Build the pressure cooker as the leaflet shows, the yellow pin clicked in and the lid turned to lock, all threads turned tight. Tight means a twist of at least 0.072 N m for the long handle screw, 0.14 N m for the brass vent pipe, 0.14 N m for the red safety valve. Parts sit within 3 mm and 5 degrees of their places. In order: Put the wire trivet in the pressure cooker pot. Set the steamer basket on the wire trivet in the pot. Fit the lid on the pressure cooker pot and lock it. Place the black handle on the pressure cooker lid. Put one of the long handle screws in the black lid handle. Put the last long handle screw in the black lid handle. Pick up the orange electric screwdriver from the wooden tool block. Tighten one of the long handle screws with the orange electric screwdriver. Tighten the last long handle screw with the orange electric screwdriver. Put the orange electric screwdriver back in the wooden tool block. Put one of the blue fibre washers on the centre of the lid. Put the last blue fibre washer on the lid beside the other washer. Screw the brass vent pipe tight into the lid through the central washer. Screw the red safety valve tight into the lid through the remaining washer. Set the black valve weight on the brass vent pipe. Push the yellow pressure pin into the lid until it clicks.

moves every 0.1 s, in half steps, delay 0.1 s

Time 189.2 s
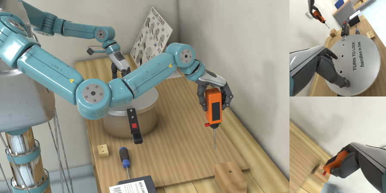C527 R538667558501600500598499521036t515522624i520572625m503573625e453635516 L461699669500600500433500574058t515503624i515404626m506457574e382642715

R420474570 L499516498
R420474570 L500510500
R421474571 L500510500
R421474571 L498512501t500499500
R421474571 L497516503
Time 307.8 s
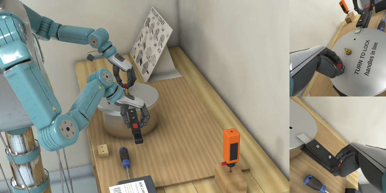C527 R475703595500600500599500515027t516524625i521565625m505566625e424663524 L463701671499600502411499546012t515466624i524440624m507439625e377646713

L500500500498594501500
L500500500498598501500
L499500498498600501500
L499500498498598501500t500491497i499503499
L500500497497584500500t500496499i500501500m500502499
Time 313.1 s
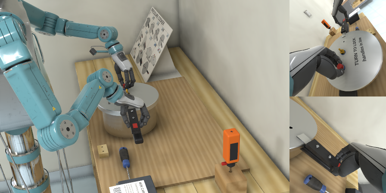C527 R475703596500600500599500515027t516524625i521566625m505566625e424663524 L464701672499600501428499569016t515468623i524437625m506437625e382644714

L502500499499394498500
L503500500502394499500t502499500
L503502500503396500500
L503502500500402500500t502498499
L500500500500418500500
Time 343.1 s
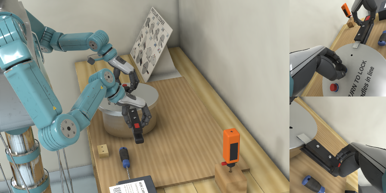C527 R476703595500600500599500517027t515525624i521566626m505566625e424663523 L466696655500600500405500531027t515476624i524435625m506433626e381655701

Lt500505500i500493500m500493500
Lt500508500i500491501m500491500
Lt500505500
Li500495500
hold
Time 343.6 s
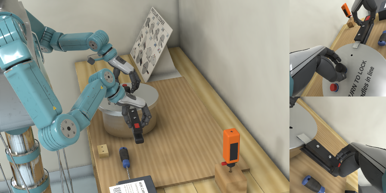C527 R476703595500600500599500517027t515525624i521566626m505566625e424663523 L466696655500600500405500530043t515483624i524425626m506424626e381655701

hold
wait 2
L498480501
L498462504
L492458519500498500500
L485466535500496500500t501496500i500503500m500504499
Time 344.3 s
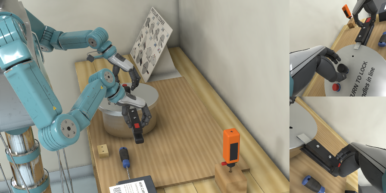C527 R476703595500600500599500517027t515525624i521566626m505566625e424663523 L466692655500600500405501530044t514483624i524424625m506423626e382654702

L472478561500492500500t501490500i500508500m500509499
L460492581501488502500t500489500i500512500m500512500
L456500595501486502500t500496500i499501500m500501500
L456506598498486501500i500501500m500501500
L456522595498486501500t501500500i500501500m500501500
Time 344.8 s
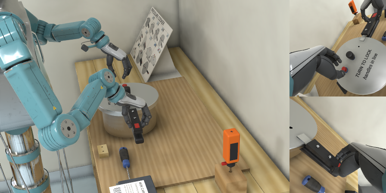C527 R476703595500600500599500517027t515525624i521566626m505566625e424663523 L458688672500600500403500522025t515473624i524433625m506433625e371649713

L458540591500486500500t500495499i500505499m500505499
L463558584500486500500t500498500i500502500m500502500
L465570577500486500500
L469582566500484500500t500496499i500502500m500502500
L474588557503484500500t500499500i500501500m500502500
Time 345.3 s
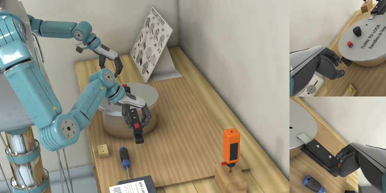C527 R476703595500600500599500517027t515525624i521566626m505566625e424663523 L447699695500600499400500510023t515472624i524433625m506434625e354644720

L478586546503486500500t500498500m500501500
L482580541500488500500t500494499i499503499m500503499
L485562533500492500500t500500501i499500500m500501500
L488542523500494500500t500496499i500503500m500503499
L494522512t500504501i501500501m500499501
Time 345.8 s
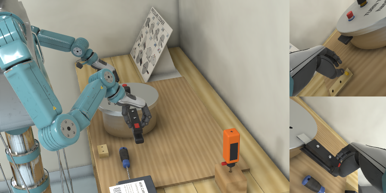C527 R476703596500600500599500517027t515525624i521566626m505566625e424663523 L441720708500600499400500498015t515467624i523436625m506437625e350647717

hold
Li500499500m500498501
hold
hold
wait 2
L500518500
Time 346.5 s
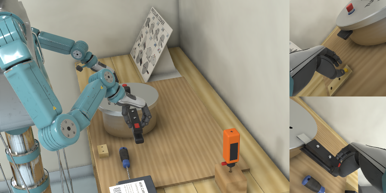C527 R476703596500600500599500517027t515525624i521566626m505566625e424663523 L440723709500600500400500497020t515471625i524436625m506436625e350648716

L500536500
L500538500
L500528500
L500520500
L500516500
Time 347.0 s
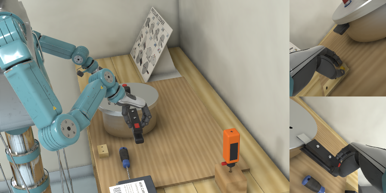C527 R476703596500600500599500517027t515525624i521566626m505566625e424663523 L440730710500600499400500497020t515471625i524436625m506436625e351651714

hold
hold
hold
Lt500494500i500504500m500505500
hold
Lt500494500i500504500m500505500
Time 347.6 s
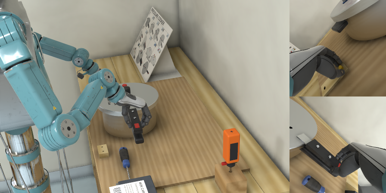C527 R476703596500600500599500517027t515525624i521566626m505566625e424663523 L440732709500600499400500497019t515470625i524436625m506436626e352651713

Lt500495500i500505500m500506500
Lt500495500m500505500
Lt500500499i500505500m500506500
Lt500497499i500501500m500502499
Lt500493498i499502499m500503498
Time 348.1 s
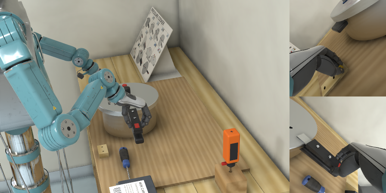C527 R476703595500600500599500517027t515525624i521566626m505566625e424663523 L440732710500600500400500497007t515465625i524442626m506443626e352651713

Lt500489497
Lm500503498
L500496500t500492498i500503499m500504498
L500488500
L500480500
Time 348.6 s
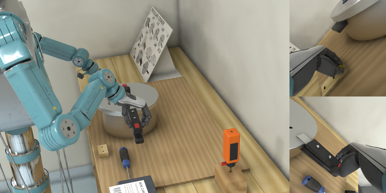C527 R476703595500600500599500517027t515525624i521566626m505566625e424663523 L440732709500600499400500497006t515463624i524442625m507443626e352651713

L502476499
L502466496
L505448491500500503500
L509432480
L518418462500500503500e507482515
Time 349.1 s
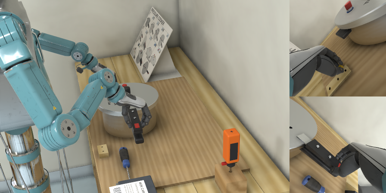C527 R476703596500600500599500517027t515525624i521566626m505566625e424663523 L441723709499600500400499497006t515463625i524442625m507443626e350648716

L521410450499500506500
L525408441499500506500
L526412437499500506500
L528416433499500506500
L532424425499500506500
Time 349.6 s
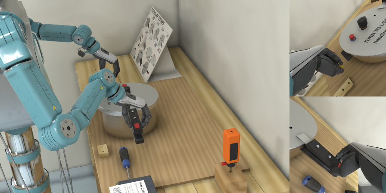C527 R476703596500600500599500517027t515525624i521566626m505566625e424662523 L446700695495600500400495496006t515463625i524442625m507443626e355646718

L534434418499500506500
L538450410
L540470403499500506500
L540486398
L542494396499500506500
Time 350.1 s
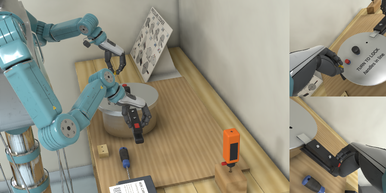C527 R476703596500600500599500517027t515525624i521566626m505566625e424662523 L455685673491600499400491496006t515463625i524442625m507443626e374652709

L544498395
L545500397501500504500
L538514407501502504500
L530536426498502504500
L518550452t501493498m499505498
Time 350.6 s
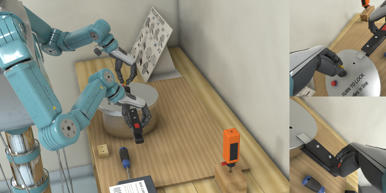C527 R476703595500600500599500517027t515525624i521566626m505566625e424662523 L467685646486599500401486496006t515463625i524442625m507443626e394655689

L510550477498500501500
L504536492
L500516497500500500500
L500504500
hold
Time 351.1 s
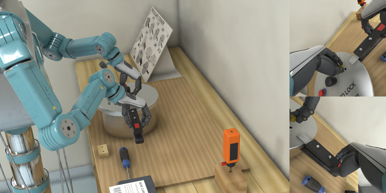C527 R476703596500600500599500517027t515525624i521566626m505566625e424662523 L469695639484599499401484497005t516464625i524442625m506444626e395657682

hold
hold
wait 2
L500510500t501491497i499505498e501500504
L498520501t501490497e498502504
L498520501e496502501
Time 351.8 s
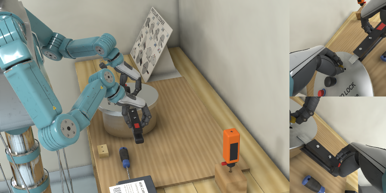C527 R476703595500600500599500517027t515525624i521566626m505566625e424662523 L469697639484599499401484497005t516463625i524443625m506444626e395657683

Rt503520495i500486496m499494497 L500514500t500493498i499503499m500503499
L500508500
L499506498
L500506500i499504499m500504498
L500506500t500495498i499503499m500503498
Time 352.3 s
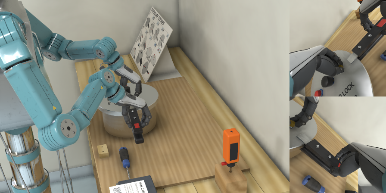C527 R476703595500600500599500517027t516524624i522566626m504566624e424662523 L469699639484599499401484497005t516463625i524442625m506443626e394658683

Lt500498500i500501500m500501500
Lt500501500i500499500m500499500
Lt500501500i500498500m500498500
Lt500502500i500498500m500498500
Lt500502500i500497500m500497500
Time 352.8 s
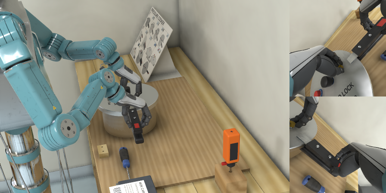C527 R476703595500600500599500517027t516524625i522566626m503566624e424662523 L469700639484599499401484497008t516465625i524441625m506442626e394658683

Lt500502500m500497500
Li500499500
L500500500500500497500i500501500
L494498499501500489500
L492494499502500480500
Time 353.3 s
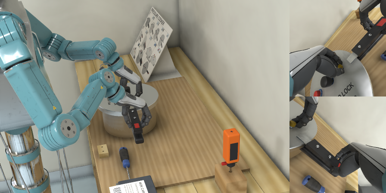C527 R476703595500600500599500517027t516524625i522566626m503566624e424662523 L469700639486599499401486497013t515467625i524439625m506439626e394658683

L492494499501500479500
L494492499499500483500
L496492501500500490500
L497494500
hold
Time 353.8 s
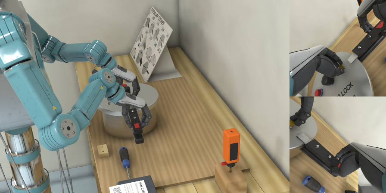C527 R476703596500600500599500517027t516524625i522566626m503566624e424662523 L468698639500600500400500497012t515467625i524440625m506439626e388660686

L500498500
Rt501520494m501495498
hold
hold
Lt500494500i500505500m500505500
hold
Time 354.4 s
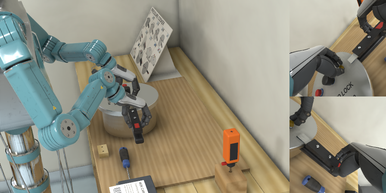C527 R476703595500600500599500517027t516525624i522566626m504566624e424662523 L468698639500600500400500497012t515467625i524440625m506439626e388660686

Lt500494500i499505500m500506500
Lt500494500i499506500m500506500
Lt500499499m500500499
L500502500t500493498i500502499m500502498
L500504500t500491497i499501498m500503498
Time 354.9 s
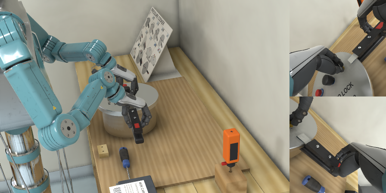C527 R476703595500600500599500517027t516525624i522566626m504566624e424662523 L468698639500600500400500497001t516462625i524447626m506445626e388660686

Lt500489497i499503498m500505498
L500504500t500494498i500502499m500503499
Lt500493498m500504499
Lt500492497i500503499m500505498
Lt500491497i499503499
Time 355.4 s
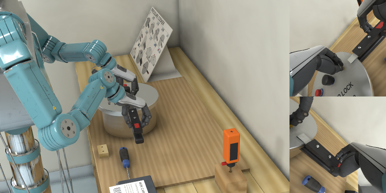C527 R476703595500600500599500517027t516525624i522566626m504566624e424662523 L468698639500600500400500497000t516458624i524448625m506446625e388660686

Lt500490497i499504499m499506498
Lt501489496m499506497
Lt501488496i499504499m499507497
hold
hold
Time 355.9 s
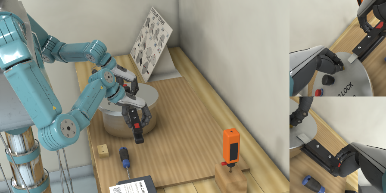C527 R476703595500600500599500517027t516525624i522566626m504566624e424662523 L468698639500600500400500497000t516457624i524449625m506446625e388660686

L503504500
L504504499
L504506499
L503508500
L498510501
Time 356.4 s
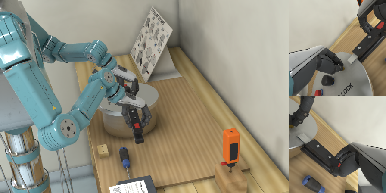C527 R476703595500600500599500517027t516525624i522566626m504567624e424662523 L468698639500600500400500497000t516457624i524449625m506446625e388660685

L498512501
L498514501
L498516501
L498516501
L498516501
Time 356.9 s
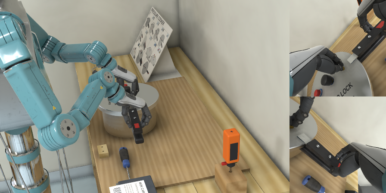C527 R476703595500600500599500517027t516525624i522566626m504567624e424662523 L468699639501600500400501497000t516457624i524449625m506446625e388661685

Ri499485495 L498518501
hold
L497512500
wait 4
L496516501
L496520501
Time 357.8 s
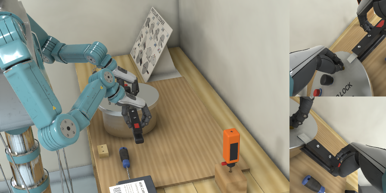C527 R476703595500600500599500517027t516525624i522566626m504566624e424662523 L468700639501600500400501497000t516456624i524448625m506447625e387661685

L496522501
L496526501
L493530501
L493532501
L493536501
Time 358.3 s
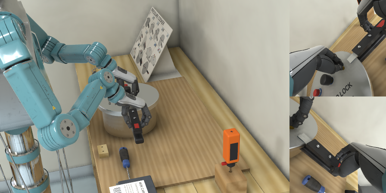C527 R476703595500600500599500517027t516525624i522566626m504566624e424662523 L468700639502600499400502497000t516455624i524448625m506446625e387661685

L493538501
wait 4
L491540502
hold
hold
L493532501
L496526501
L497520500
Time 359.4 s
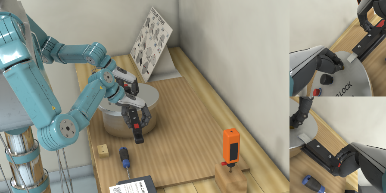C527 R476703595500600500599500517027t515525624i522566626m504566624e424662523 L468700639502600499400502497000t516454623i524447626m506446626e387661685

L497514500
R503500503 L497512500
L496512501
R501500504
R501500504t503520494m500495499 L496510501
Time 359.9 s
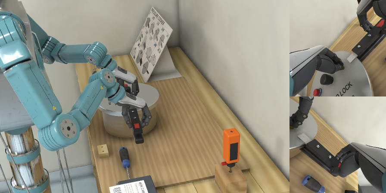C527 R476703595500600500599500517027t515524624i522566626m504566624e424662523 L468700639501600500400501497000t516454624i524447626m506446626e387661685

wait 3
L497502500
L499494498
L502484499
R500500503t502516497i499489497m500497499 L500476497t501492497
Rt501505499i500496499m500499500 L500468500t500497498i499502498m500500499
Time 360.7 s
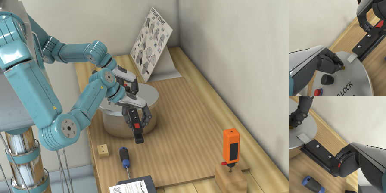C527 R476703596500600500599500517027t516524624i522565625m504566625e425662524 L468698639500600500400500497000t516454623i524447626m506448625e387661685

Rt500499500i500501500m500501500 L498458501t500502500i499501499m500499500e515488509
Rt500499500i500501500 L488442510t499512501i500493500m501492501
Rt500499500i500502500m500502500 L474432521t500517501i501488501m501486501
R500500500t500498500i500502500m500503500 L457432535t500518501i500485501m500484501
R500496500t500495500i500507500m500506500 L443438544i500489500m500489500
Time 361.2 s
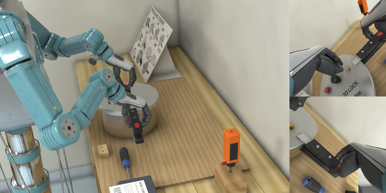C527 R476703596500600500599500517031t515522624i521567626m504568625e425662524 L465685641500600500400500497007t515463624i524442625m506441625e389658689

R500482500t500492500i500511500m500509500 L441446545
R500464500t500495500i500509500m500508500 L448450540
R499454498 L460462533
R495452497 L472474523
R483446495 L484488513
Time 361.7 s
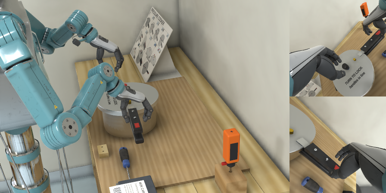C527 R476696596500600500599500517048t515515624i522578626m504578625e426662524 L452671652501600500400501497029t515475625i524431625m506431625e382656699

R474438493 L495496504
R468434492
R465438492e514494504
R471450496
R481466495
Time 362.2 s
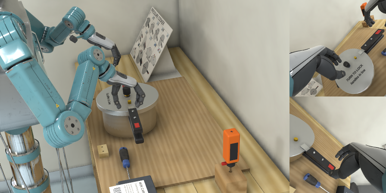C527 R469680594500600500599500517048t515515624i522579626m504578625e428661524 L450669653500600500400500497030t515475625i524431625m506430625e382655701

R490482498
R497494500
hold
hold
hold
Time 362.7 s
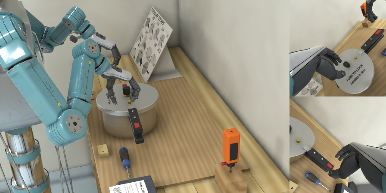C527 R467675594500600500599500517048t515515624i522579626m504578625e430660526 L450669653500600500400500497030t515475625i524431625m506430625e382655701

hold
hold
hold
hold
hold
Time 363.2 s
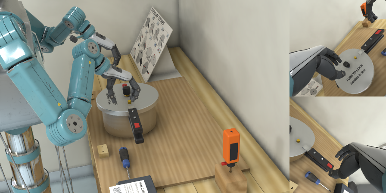C527 R467675594500600500599500517048t515515624i522579626m504578625e430660526 L450669653500600500400500497030t515475625i524431625m506430625e382655701

hold
hold
hold
hold
hold
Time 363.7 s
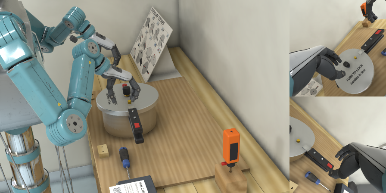C527 R467675594500600500599500517048t515515624i522579626m504578625e430660526 L450669653500600500400500497030t515475625i524431625m506430625e382655701

done
